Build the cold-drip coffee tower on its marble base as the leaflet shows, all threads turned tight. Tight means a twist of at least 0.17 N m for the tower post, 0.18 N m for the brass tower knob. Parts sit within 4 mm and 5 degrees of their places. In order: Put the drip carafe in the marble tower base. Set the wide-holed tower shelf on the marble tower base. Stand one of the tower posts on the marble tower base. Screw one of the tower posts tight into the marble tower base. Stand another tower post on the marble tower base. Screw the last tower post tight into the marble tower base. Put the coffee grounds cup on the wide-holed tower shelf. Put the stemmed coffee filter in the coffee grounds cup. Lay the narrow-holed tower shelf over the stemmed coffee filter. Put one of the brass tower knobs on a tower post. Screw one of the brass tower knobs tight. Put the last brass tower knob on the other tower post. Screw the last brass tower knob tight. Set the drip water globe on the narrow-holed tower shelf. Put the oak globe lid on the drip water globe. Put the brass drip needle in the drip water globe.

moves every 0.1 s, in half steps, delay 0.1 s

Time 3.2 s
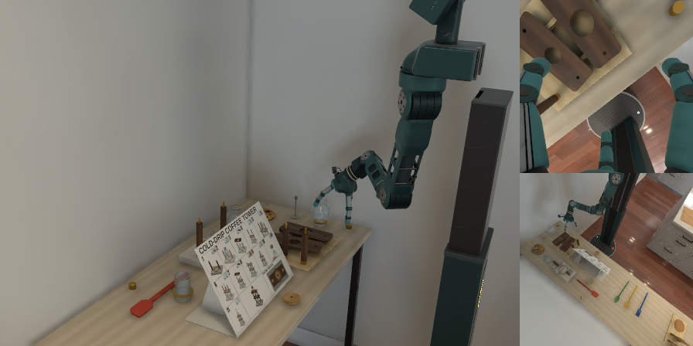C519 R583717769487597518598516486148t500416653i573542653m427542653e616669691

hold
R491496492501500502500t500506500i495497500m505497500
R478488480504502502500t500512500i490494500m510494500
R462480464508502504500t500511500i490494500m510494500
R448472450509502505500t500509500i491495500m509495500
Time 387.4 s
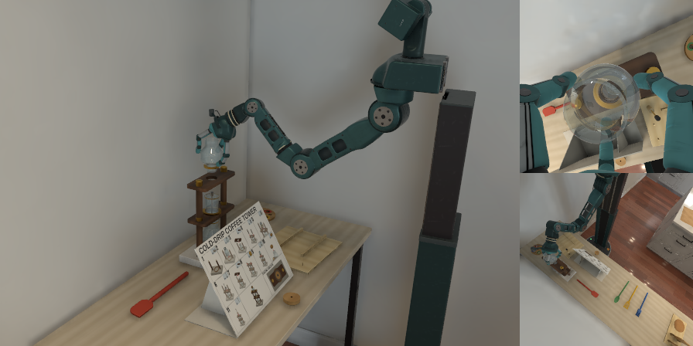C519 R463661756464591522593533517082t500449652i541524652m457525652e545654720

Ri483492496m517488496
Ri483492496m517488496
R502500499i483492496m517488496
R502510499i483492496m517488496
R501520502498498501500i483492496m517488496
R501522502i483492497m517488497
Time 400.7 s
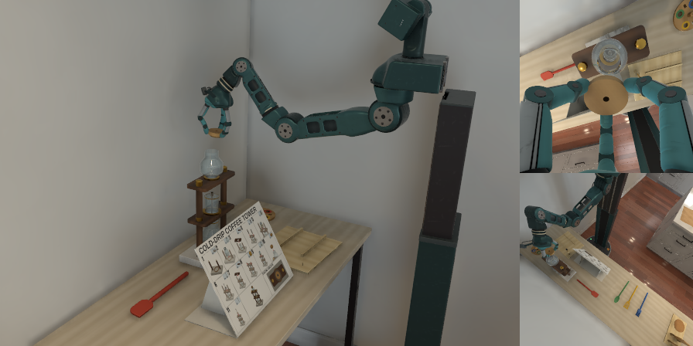C519 R465637753496600502599504516050t500468652i529517652m471517652e530619729

R486530519498504494500
R493522507
R496512501
R499504498
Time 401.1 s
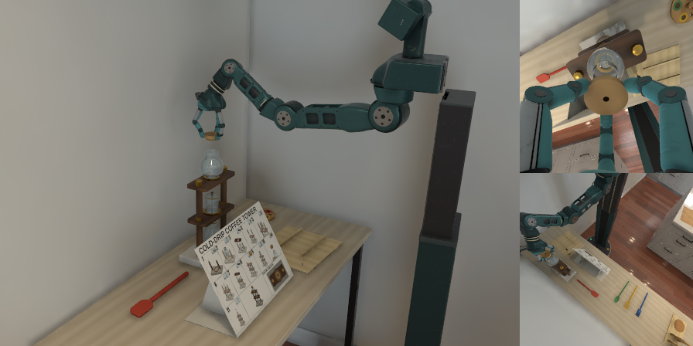C519 R462642757500600500599500513050t500468652i529517652m471517652e530616730

hold
hold
R502518499
R502536499501500502500
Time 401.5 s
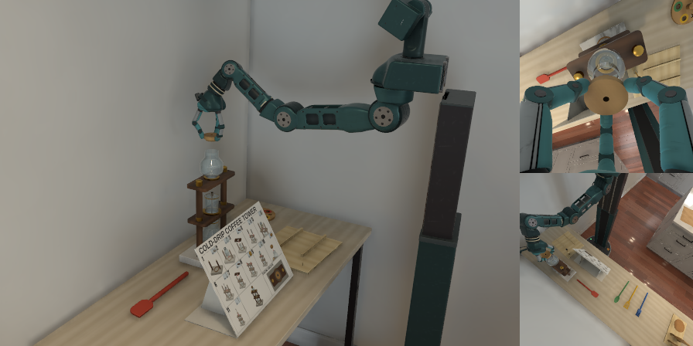C519 R462642757500600500599500514050t500468652i529517652m471517652e530617730

R502540499507500507500
R502530499514500510500
R502522496513500508500
R502514496509500506500
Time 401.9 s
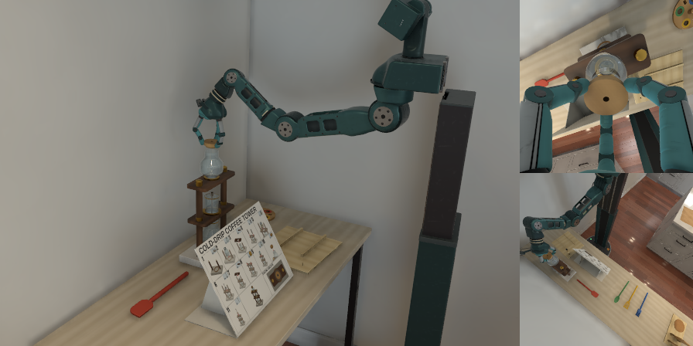C519 R463650757495600506599504514050t500468652i529517652m471517652e532628727

R502506499505500504500t500511497i487491495
hold
Ri487491495
R500502500i488491495
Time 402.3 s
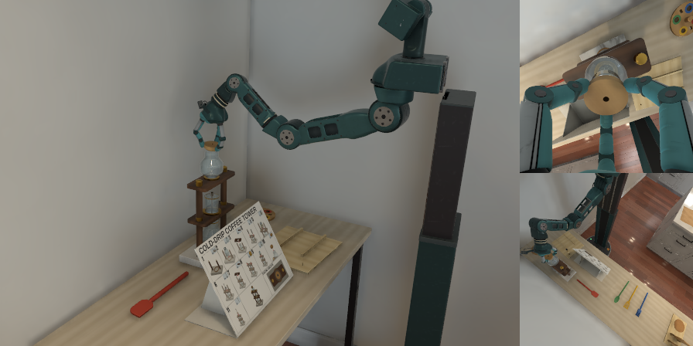C519 R463651757493599509599506514050t500467652i529517652m471517652e533631727

hold
Ri488491495m512492495
Ri488491495m512492495
R500502500i488491495m512492495
R500506500i488491496m512492496
R500510500499500503500i488491496m512492496
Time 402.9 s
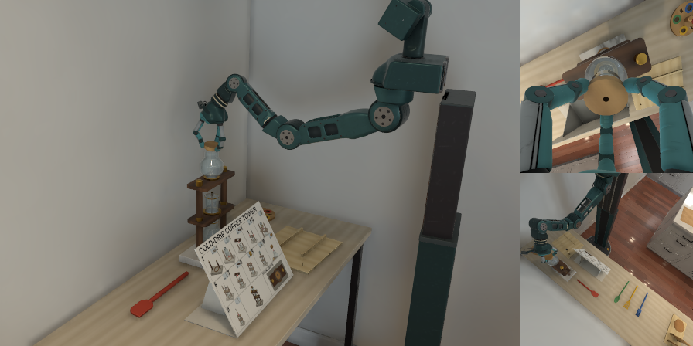C519 R463651756493599509599506514050t500467652i529517652m471517652e533631727

R500510500i488491496m512492496
R502508499499500498500i488491495m512492495
R502504496495500496500i488491495m512492495
R500504500490500492500i488491495m512492495
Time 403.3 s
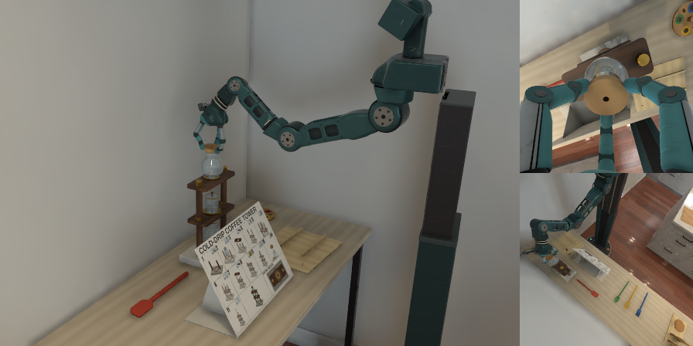C519 R463653756493599509599506514050t500467652i529517652m471517652e533632727

R498504504489500491500i488491496m512492496
R498506504489500491500i488491496m512492496
R499506503491500494500i488491496m512492496
Ri488491496m512492496
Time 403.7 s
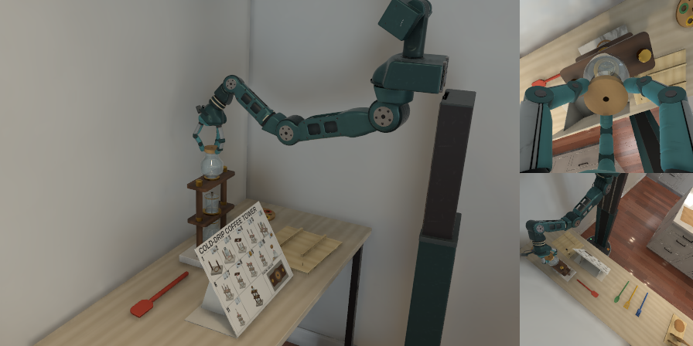C519 R463655756499600501599501514050t500467652i529517652m471517652e532626729

R500500500i488491495m512492496
Ri488491496m512491496
Ri488491496m512491496
Rt500508498i491493497m509493497
Rt500503499i497498499m503498499
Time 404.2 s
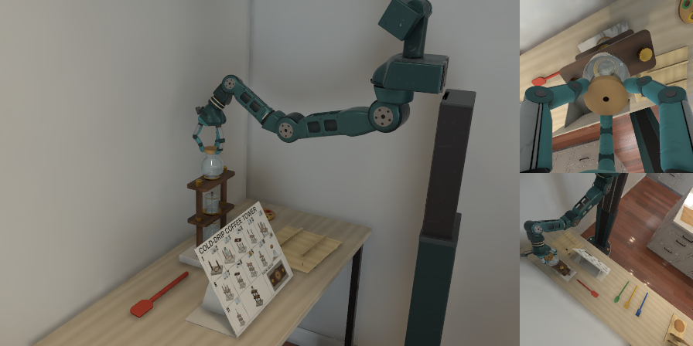C519 R463655757499600500599501514052t500467653i530517652m470517652e532625729

Rt500499500i501500500m499500500
Rt500499500m499501500
Rt500498500i501501500m499501500
Rt500498500i502501500m498501500
Rt500493500i505503500m495503500
Rt500492500i506504500m494504500
hold
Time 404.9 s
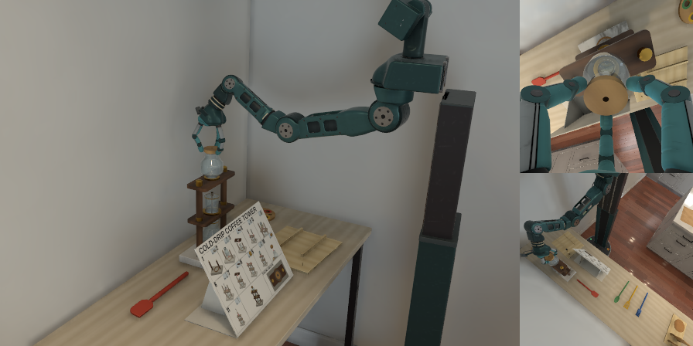C519 R463655757499600500599501514064t500459653i535520652m465520652e532625729

hold
R500496500t500504499i498499500m502499500
R500478500t500510500i492495501m508495501
R502458499t500512500i490494500m510494500
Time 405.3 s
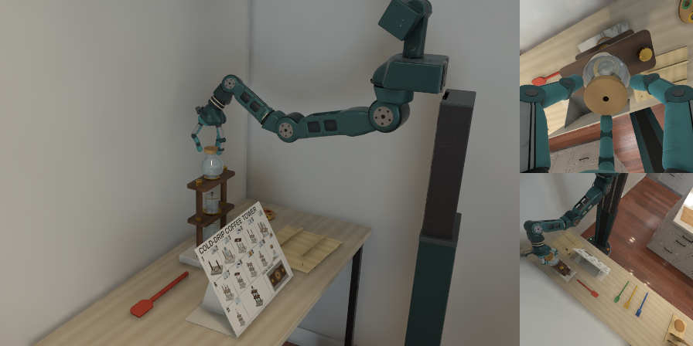C519 R463653757499600500599501514063t500461652i535520652m465520652e532624729

R519446497503500505500t500512500i490494500m510494500
R540448492505500511500t500502499i497498499m503498499
R564468488507500514500t500505499i493496498m507496498
R580486487508500516500t500503500i497498500m503498500
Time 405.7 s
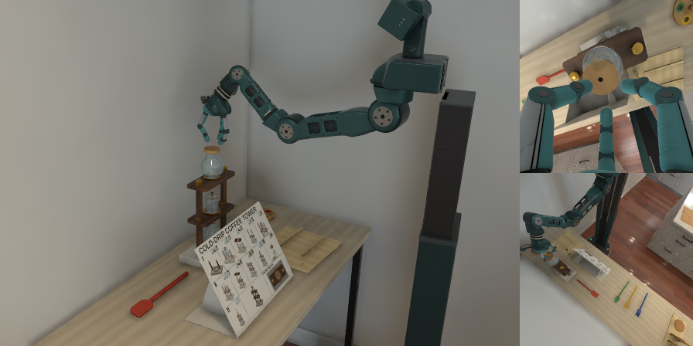C519 R469644755492600503599507514043t500470652i526515652m474515652e534630730

R592510486510500518500t500502500i497498500m503498500
R598532487511502519500t500506499i493496498m507496498
R594558489512504518500t500499500i500500501m500500501
R583578494510504515500t500504499i496498499m504498499
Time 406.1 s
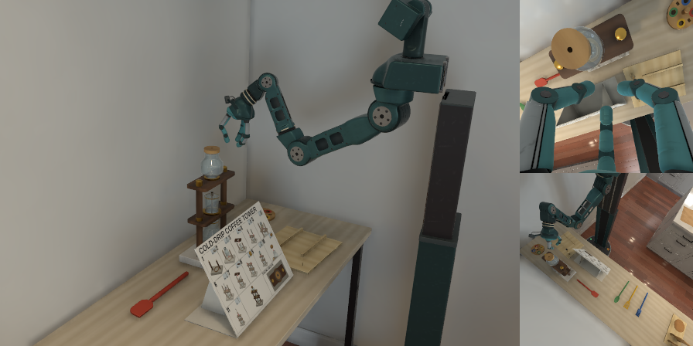C519 R488649753478597512597520514031t500475651i520512651m480512651e547652727

R568590500508504512500t500498501i503502501m497502501
R555598503506504508500i502501501m498501501
R547602505505504504500
R543604507504504502500
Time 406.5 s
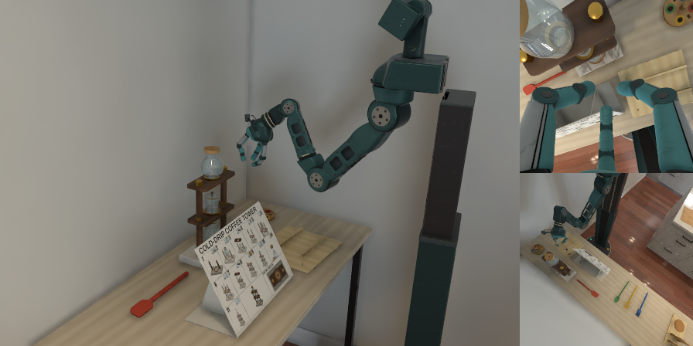C519 R500668753472594517596526512036t500474652i522513652m478513652e565670719

R542604505500504500500
R543604502496506493500
R538602503494504487500
R535600505492504484500
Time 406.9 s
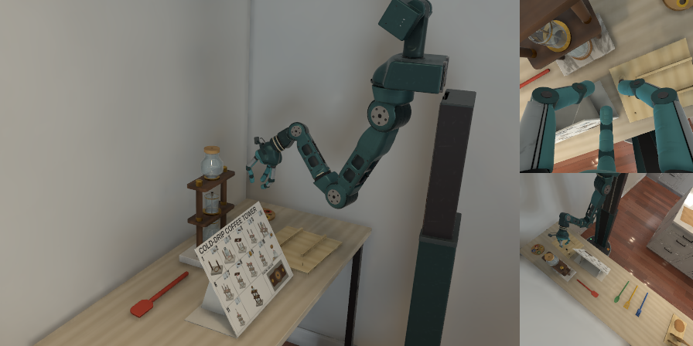C519 R509690754476596516597523509036t500474652i523513653m477513652e578679711

R528592505490502485500
R521580503492502488500
R513562501496502493500
R507546500
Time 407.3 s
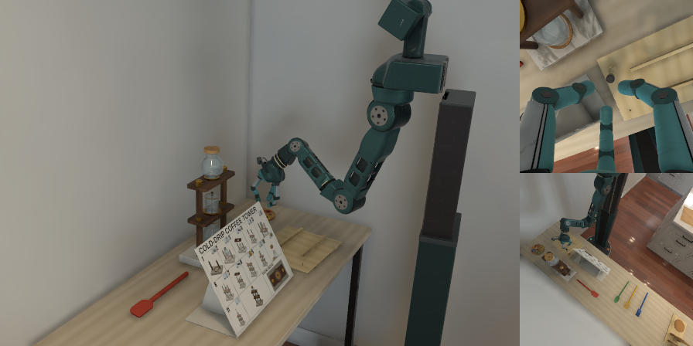C519 R514707755485598511599515506036t500474652i523513653m477513652e583681707

R503528501499500498500
hold
hold
hold
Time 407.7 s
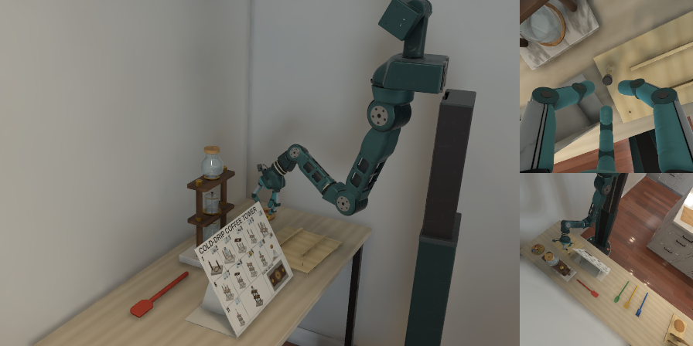C519 R514710755485598511599514506036t500474652i523513653m477513652e584681707

hold
R496522505
R493544507503502501500t500502500i497498500m502499500
R495554506i497498499m503498499
R497550502t500506498i493496497m507496497
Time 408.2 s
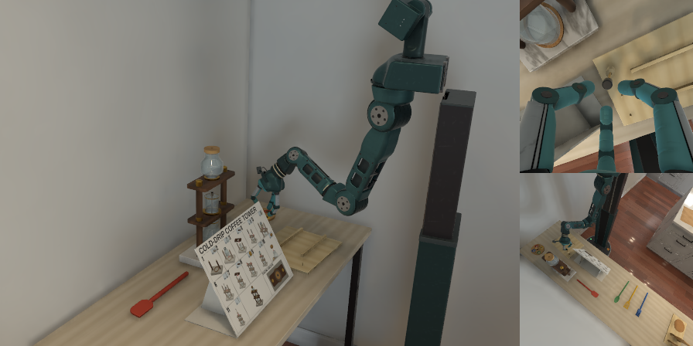C519 R513716756485598511599514505034t500475652i522512653m478513652e584682706

R499540503t500501500i499500500m501500500
R500530500t500503499i496498499m504498499
R500516500t500500501i501501501m499501501
Rt500502500i498499500m502499500
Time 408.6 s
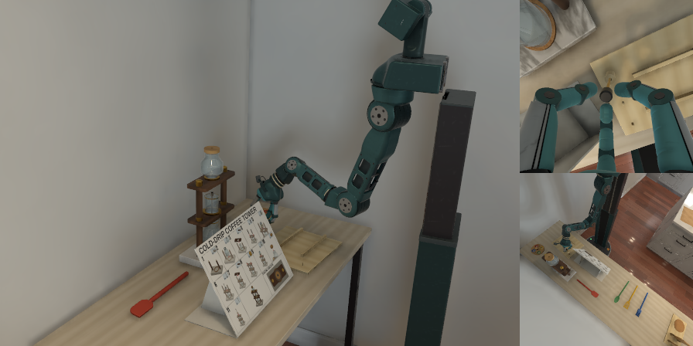C519 R513724756486598512599514505026t500478652i518510651m482510651e585682705

R500500500t500505498i493496497m507496497
R500500500t500501500i499500500m501500500
Rt500503499i496498499m503498499
Rt500501502i500500503m500500503
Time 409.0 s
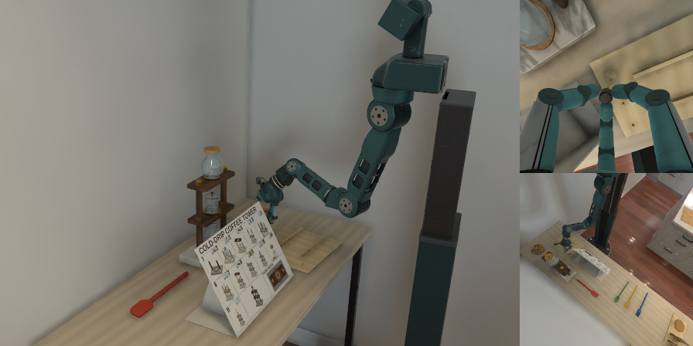C519 R513724756485598512599514505019t500481651i515508650m485509650e585682705

Rt500502501i499499502m501500502
Rt500502501i498499501m502499501
Rt500504500i496497500m504498500
Rt500500501i498499500m502499500
Rt500503498i495497497m505497497
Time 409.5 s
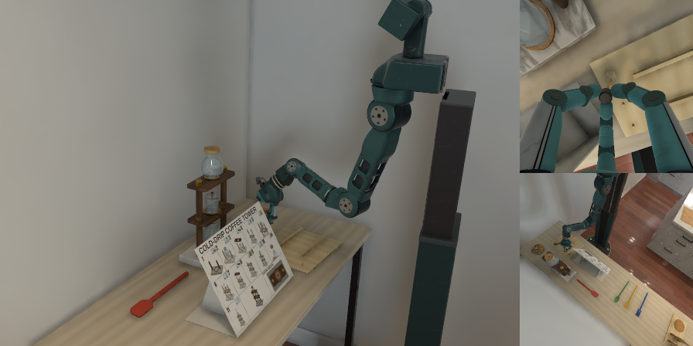C519 R513724756485598512599514505016t500483653i513508653m486508653e585682705

Rt500508496i490494494m510494494
Rt500511494i486492491m513492492
hold
Ri488493493
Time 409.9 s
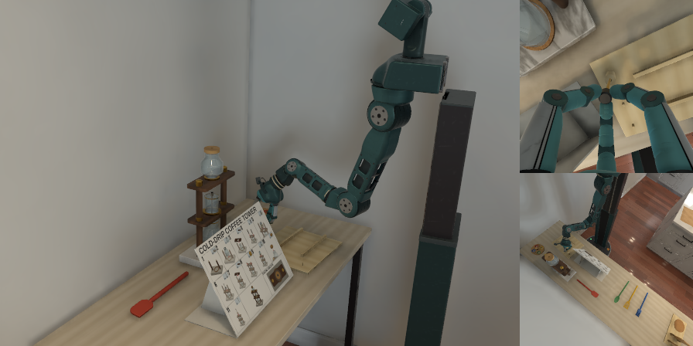C519 R513724756485598512599514505013t500484652i512507652m487507652e585682705

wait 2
R500478500
R500458500
R498444501
R500442500
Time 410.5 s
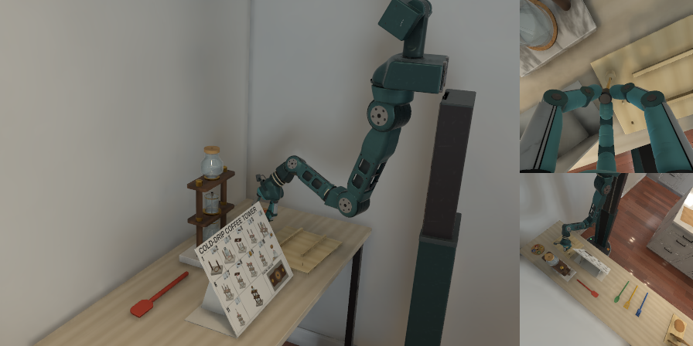C519 R513719756485598512599514505013t500484652i512507652m487507652e584682706

R498434501
R496428501501500502500
R485412503504500507500
R476398504508500512500
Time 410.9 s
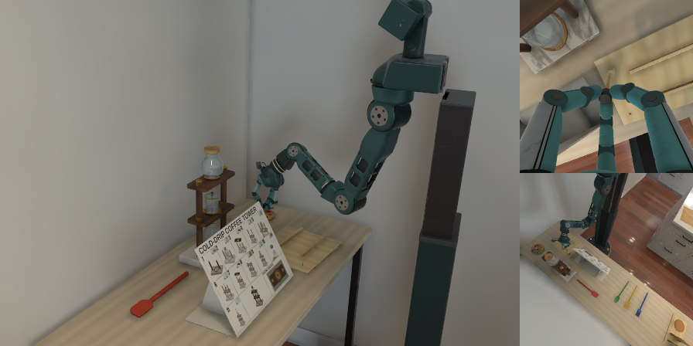C519 R512705756484598513599515505013t500484652i512507652m487507652e581680709

R470390506510500515500
R467390505508500516500
R466392506508500516500
R464392508507500514500
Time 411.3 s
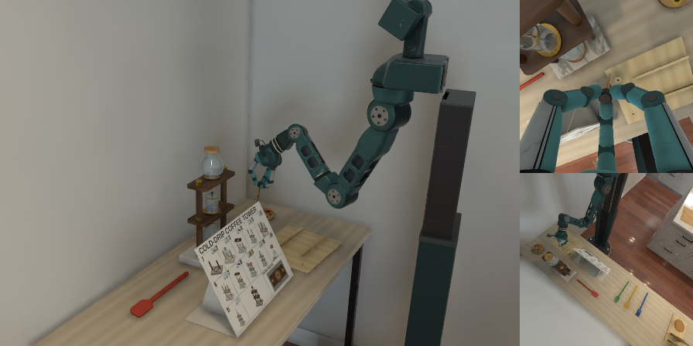C519 R506682758474595519596525507013t500484652i512507652m487507652e573675715

R464392508507500510500
R465390509503500505500
R467390508501500504500
R468388510
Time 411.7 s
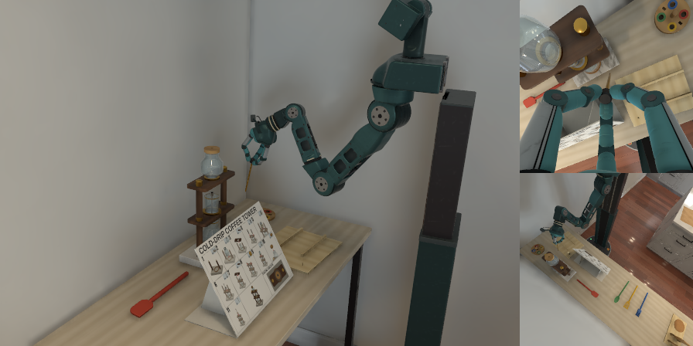C519 R498659759468592523595531508013t500484652i512507652m487507652e560664725

R468390507
R467388508499500498500
R463390506498498497500
R456392503498496497500
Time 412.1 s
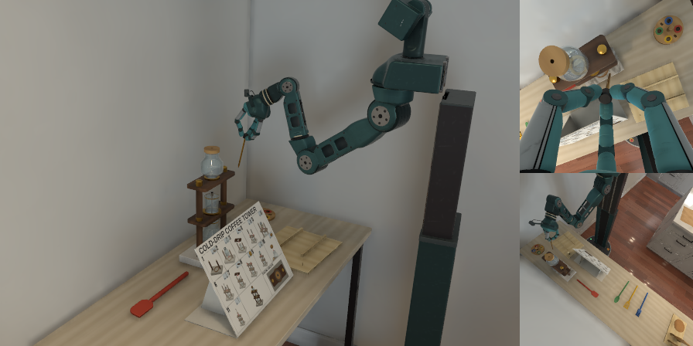C519 R492636761468592522595531507013t500484652i512507652m487507652e547646733

R447398500497496495500
R437404497494496492500
R423422490492492488500
R413442486491490487500
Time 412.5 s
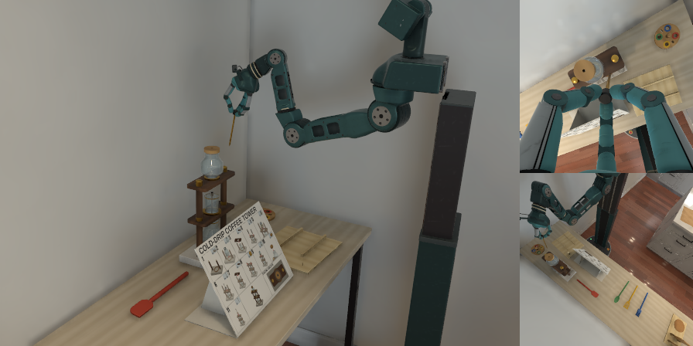C519 R480616761472594517596527509013t500484652i512507652m487507652e535623735

R417478484491490487500
R429506485492494488500
R454526490497496492500
R477528494499498498500
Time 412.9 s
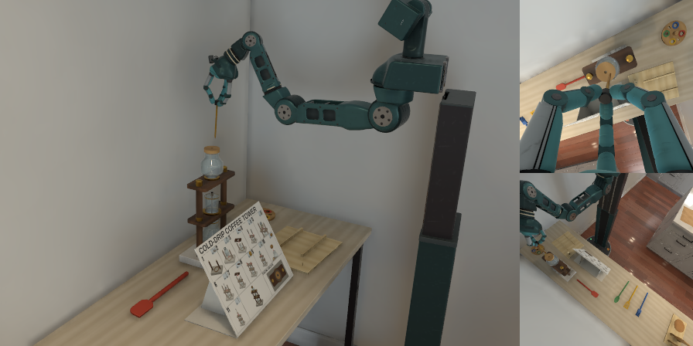C519 R465612757481598510598517514013t500484652i512507652m487507652e530609731

R493522500
R498510501
hold
hold
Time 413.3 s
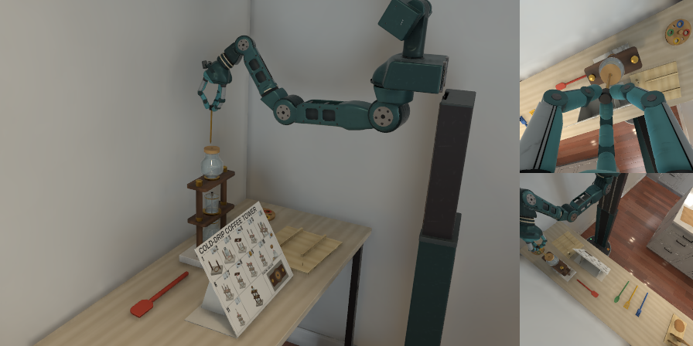C519 R463616757481598509597517514013t500484652i512507652m487507652e530611731

hold
R499502498498500497500
R501504497496500493500
R502506499
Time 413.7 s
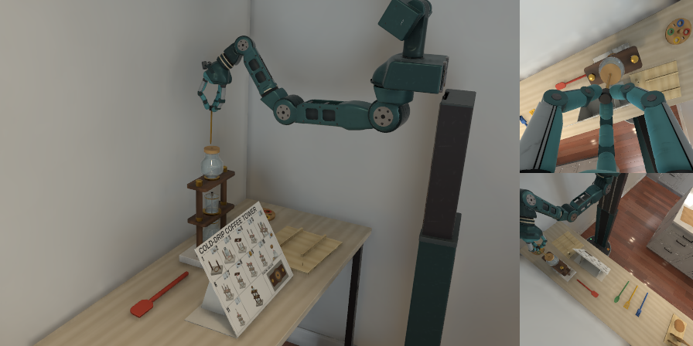C519 R463616757483598508598516514013t500484652i512507652m487507652e529610731

R502510499498498497500
hold
R500504500
hold
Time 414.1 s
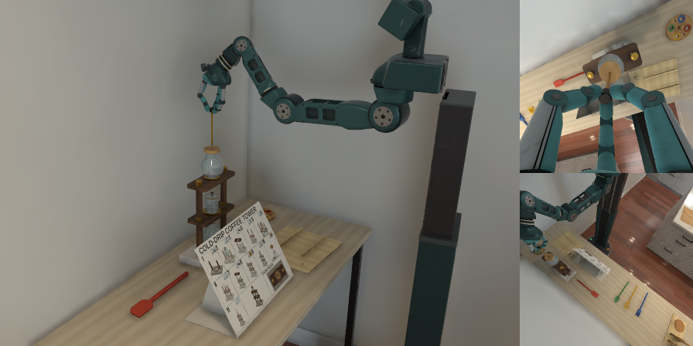C519 R463618757485599507598514515013t500484652i512507652m487507652e530610731

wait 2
R500502500
R499506498
R501510497
R501512497
R500512500m512492493
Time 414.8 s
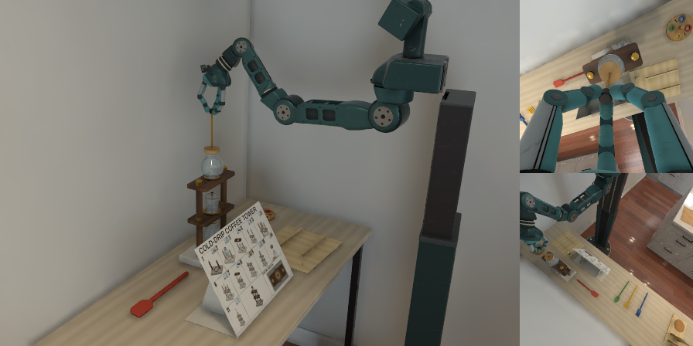C519 R463619756485599507598514515013t500484652i512507652m487507652e530612731

R500510500m512492493
R500512500m512492493
R500510500m512492493
Rm512492493
